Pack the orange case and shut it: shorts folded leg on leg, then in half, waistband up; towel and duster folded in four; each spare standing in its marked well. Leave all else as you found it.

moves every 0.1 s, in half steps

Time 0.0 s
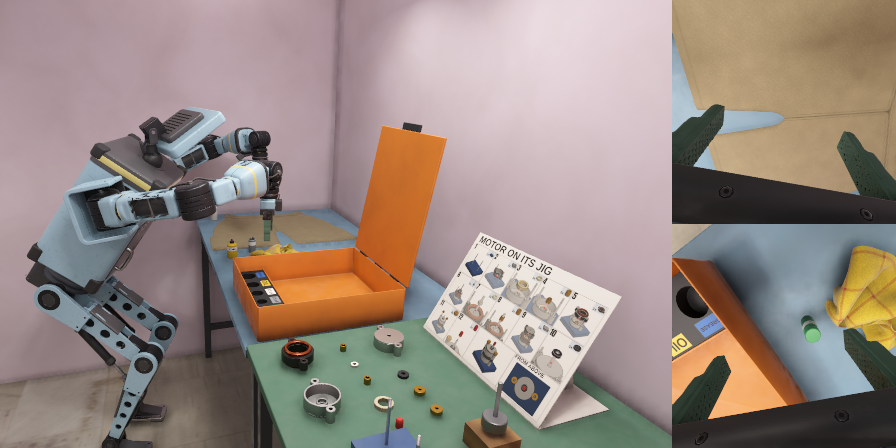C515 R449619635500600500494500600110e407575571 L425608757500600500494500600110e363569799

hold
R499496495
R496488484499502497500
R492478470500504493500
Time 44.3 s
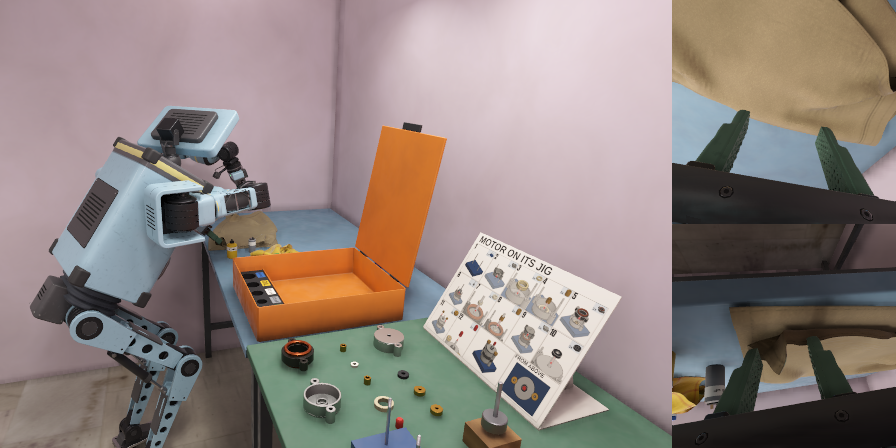C515 R390649705556572540442500581044e434594671 L408619761528595512463499593065e320572779

L539498435498514503500e554484487
L539498435499514502500
R500500500 L541498436499512502500
L544498435498512503504
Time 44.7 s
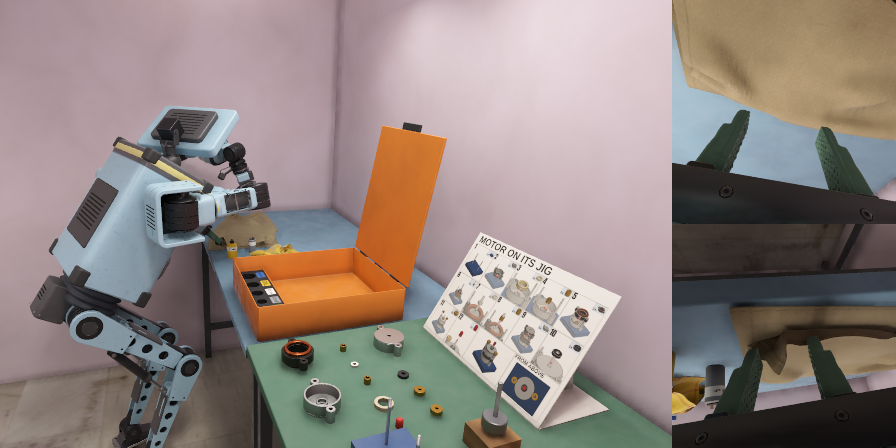C515 R390649705556572540442500581044e434594671 L417618748527596509472499596065e333569776

L545500433498514503500
L544500435499514502500e561488470
L539500439499512502500
L533498450499510502500
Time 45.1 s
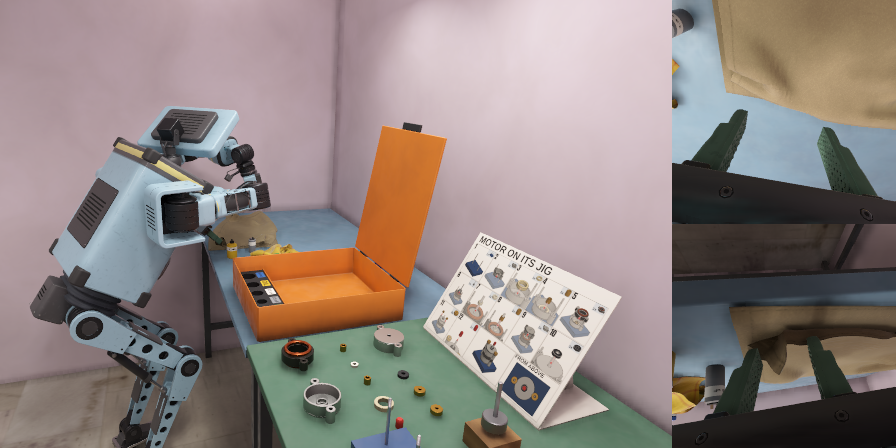C515 R390649705556572540442500581044e434594671 L426618734526596505482499598069e346567770

L526500462499508502500
L518500476
L509500489
hold
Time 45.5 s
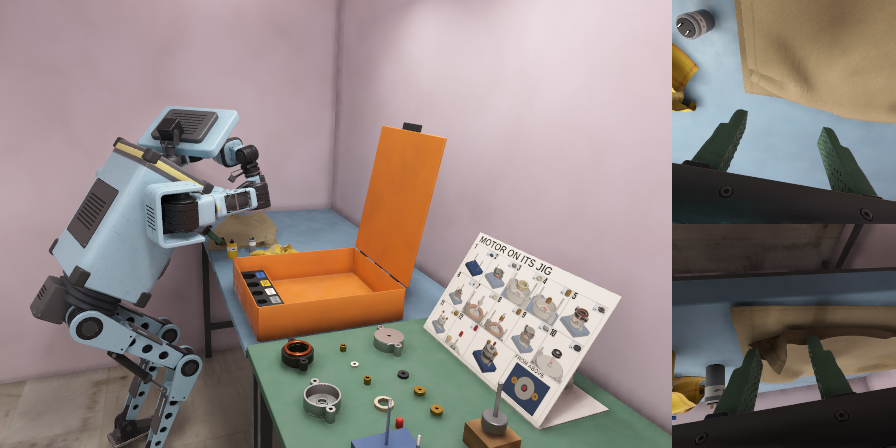C515 R390649705556572540441500581044e434594671 L431618728525597504485500599069e352567766

hold
hold
B494502500
B481506500
B467510500
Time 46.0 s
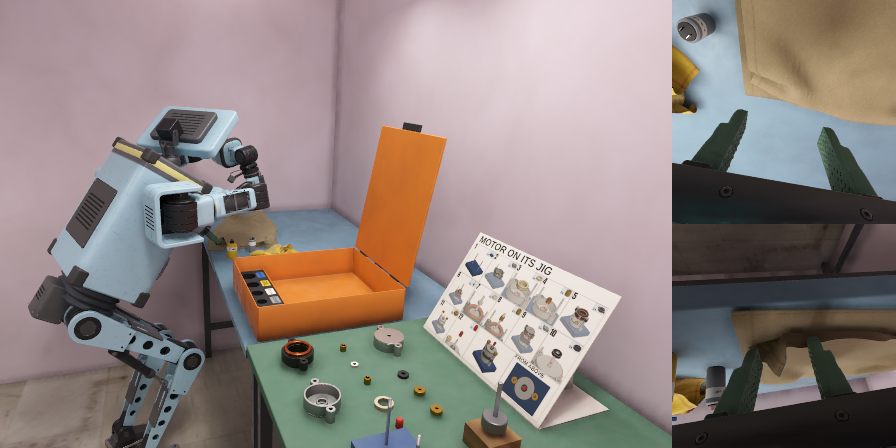C515 R388649704556573540442500581044e431594669 L428619727525597504485500599069e349567765

B460513500
B465511500
B479507500
R508502502499500502500 B495503504
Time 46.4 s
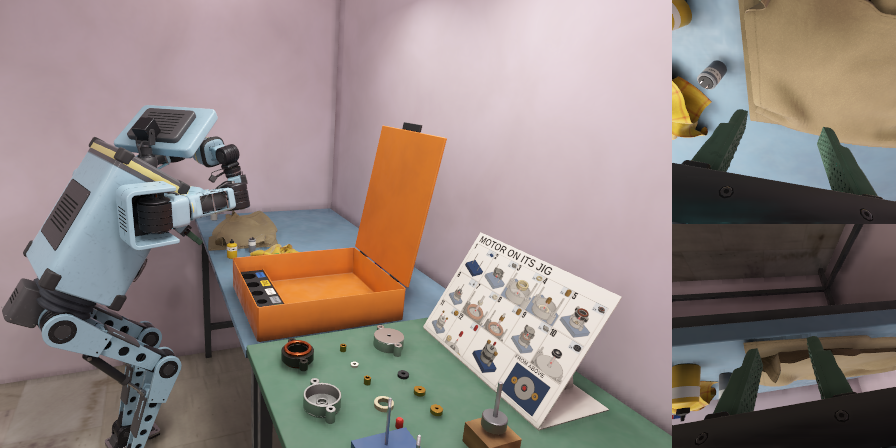C515 R372649698556572541441500581044e417594664 L412617721526597504485500599069e335567760

B504503516
R503502502 B508506532
B509511547
B510515558
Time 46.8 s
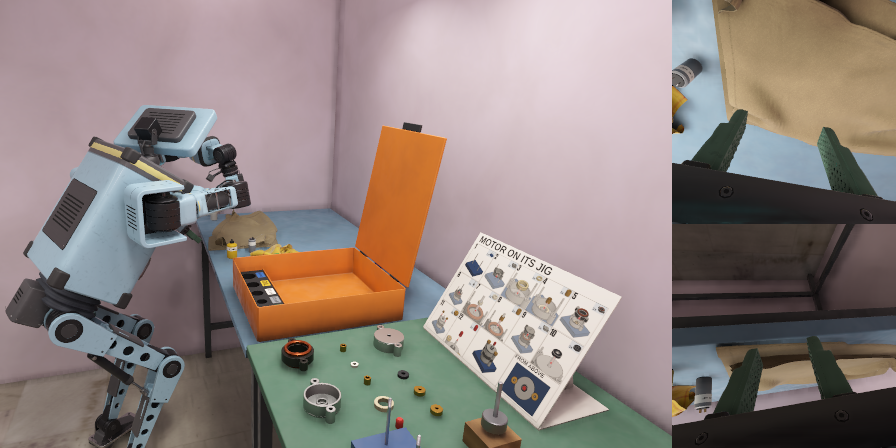C515 R368649706552573545435500576044e414594676 L406618733525597506477500597069e324567765

B511517566
B511517568
L501500498500502500500 B511516567
B510514560
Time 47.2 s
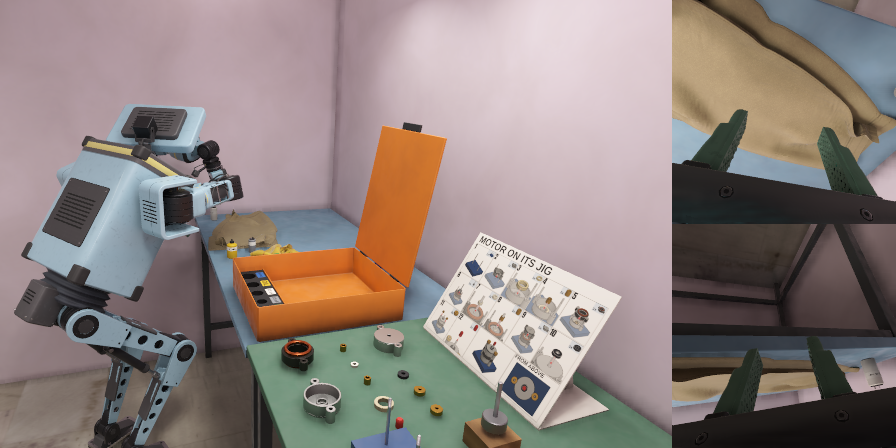C515 R350649724542573554421500561044e402594703 L382618757523597511458500591069e296567772

B508511549
B506508535
B503504518
hold
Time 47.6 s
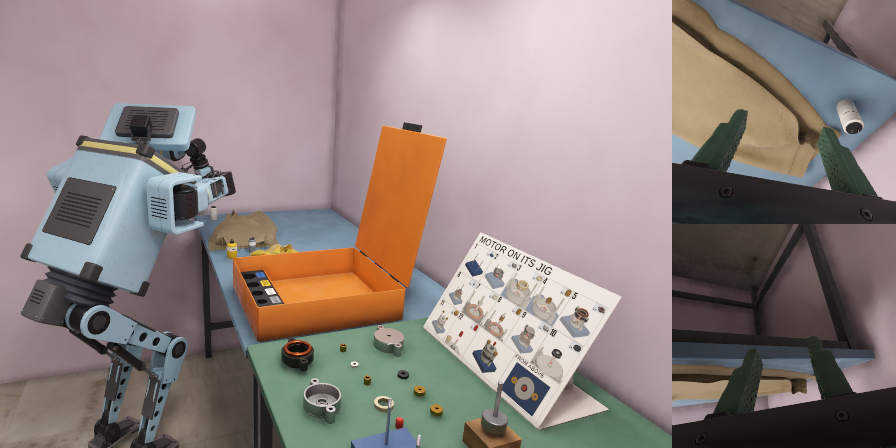C515 R339649731536573559415500552044e393594717 L367618769522597513449500586069e280567773

hold
hold
hold
R502500501500500500514
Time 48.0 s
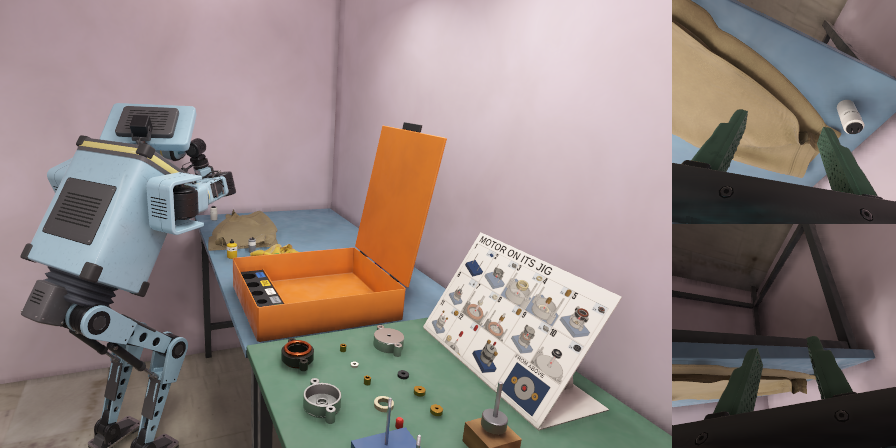C515 R340649731536573559415500552044e394594717 L368618768522597513449500586069e281567773

R513496498499502502500e508478498
R526490494497502501508e519460495 L503500499
R543486493496504502500e532440488
R558482492495506504497e548426481 L504504500500502500500
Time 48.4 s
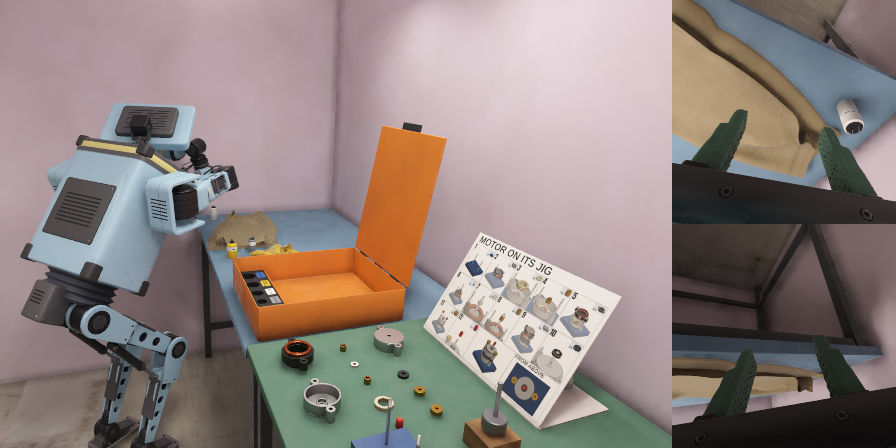C515 R345647730536574557416500554056e398586716 L368618768522597513449500586069e281567773

R571476492493508505500e559416469 L507506500
R580472493491510504500e573432461 L507506500500502500500
R584472495490512506500e589462454 L507504500
R583474499491512508500e595480446 L508506498500502500500
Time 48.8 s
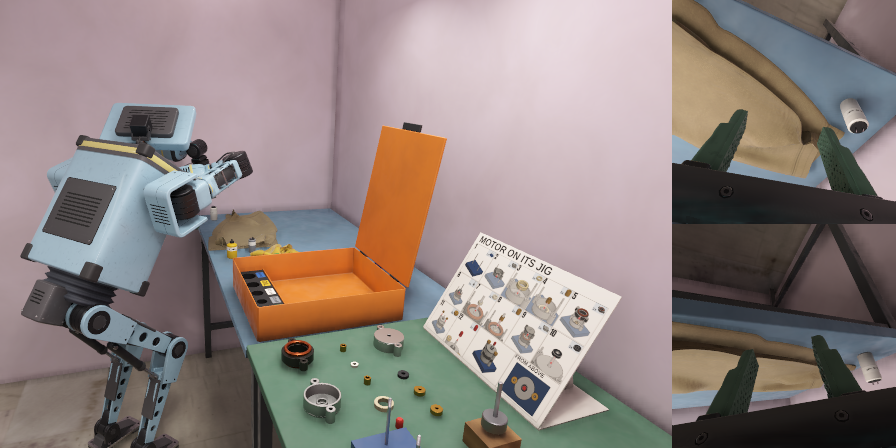C515 R362642729537578550420500559053e414572708 L370619768522597513450500587069e282568773

R584474502489514512500e597482435 L509510496500504500500
R583470504486514513503e599490428 L510512494500504500500
R585470505483514513500e590496423 L513514494499504502500
R586470507485514514504e578496420 L514514492499504502500
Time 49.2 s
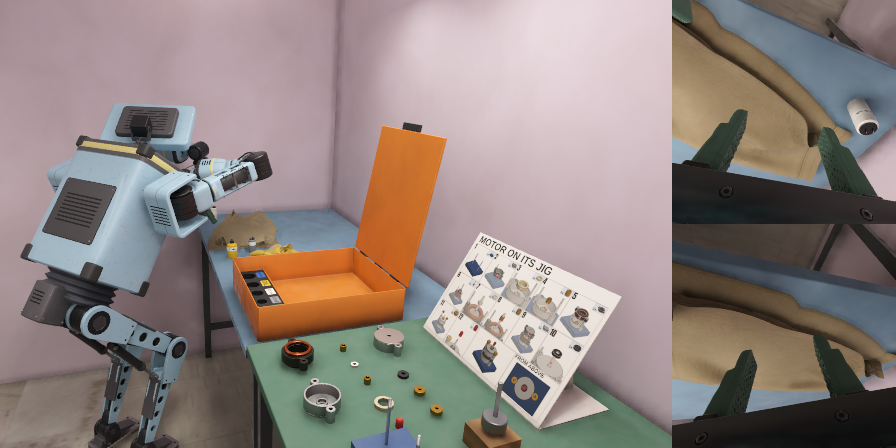C515 R380636730534586538426499567056e434570692 L372622767522597512452500588069e284569773

R585472509485516514500e567496423 L514516492500504500500
R582476510485516514500 L512518491500504500500
R580482513485514514500 L513518489499504502500
R578490517485514514504 L513520489499504502500
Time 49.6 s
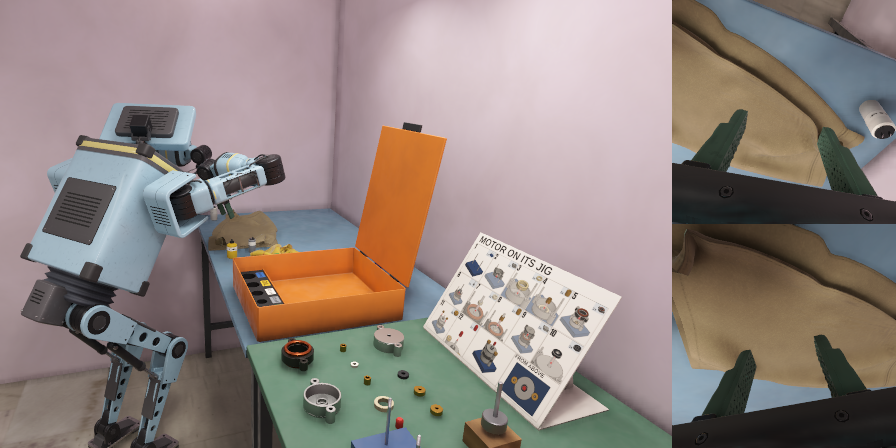C515 R395631732528592526433499574058e447571677 L374625765522597511455500589069e288571773

R575496527488514514500 L513518489500506500500
R571500536490516513503 L514518487499506502500
R569504549490516513500 L513520485499504502500
R568506559492514514500e496510511 L513520485499504502500
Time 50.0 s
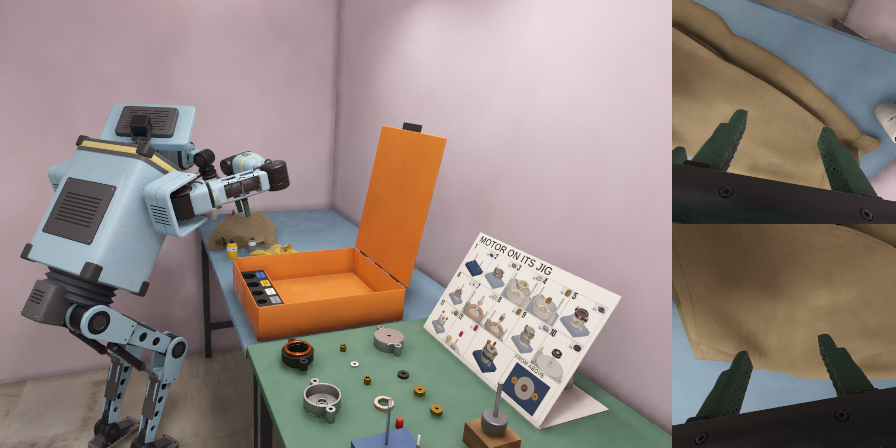C515 R413630740519597513443500582065e451575672 L378629762521597510458500591069e291573772

R563508568493514512500 L513520485499504502500
R558508572493516512504 L512520484499504502500
R549510572492516514500 L513520485499504502500
R544516569493514512500 L516526484499504502500e522506494
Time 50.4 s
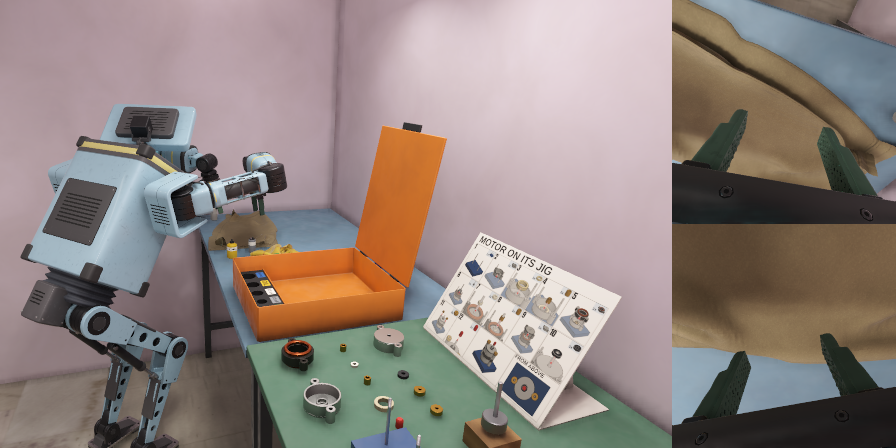C515 R426632755509599506453500588069e447578680 L381634759520598508461500592069e295576772

R535524564494514510500 L518530485499504502500
R527532557495512509500 L519534488500504500500
R519546548496510507500 L517538491
R513552542497510505500 L517536494500502500500
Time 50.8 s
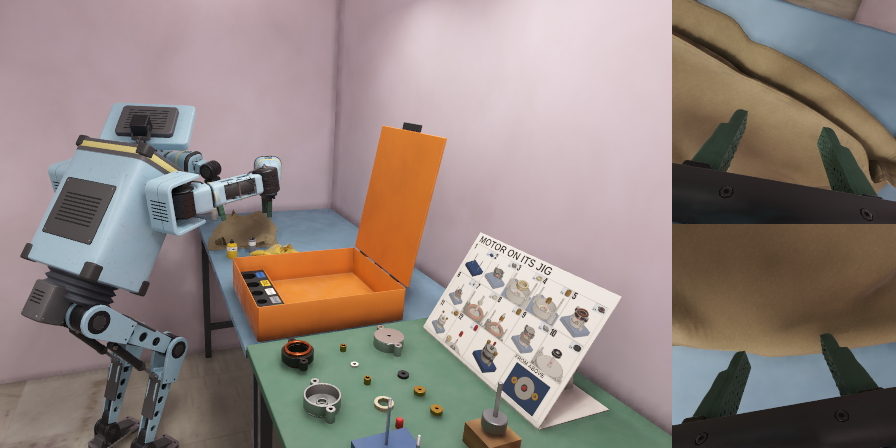C515 R432639768502600500461500592069e440584691 L385641756519598508464500593069e300579771

R505548531 L516528496
R501536522501504503500 L512520495
R501518510 L506510497
hold
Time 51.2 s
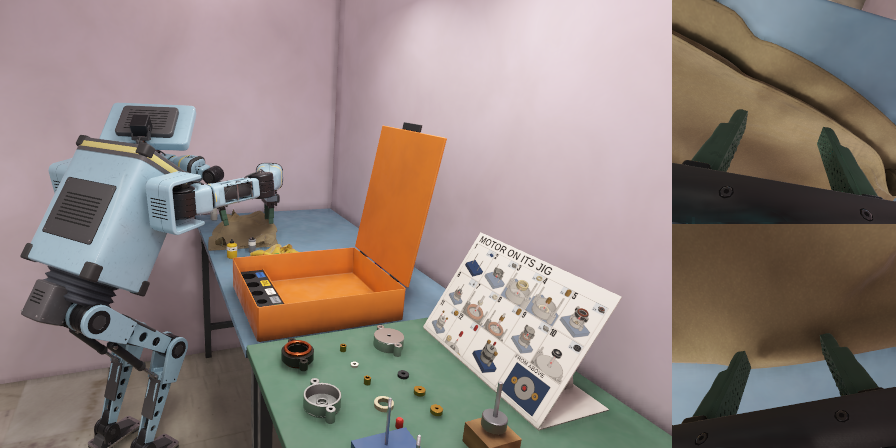C515 R433646772499600500464500593069e436589695 L387646755519598507464500593069e303582770

R500500500501500498500
hold
R500502500 L499502502
R497510501 L503512502
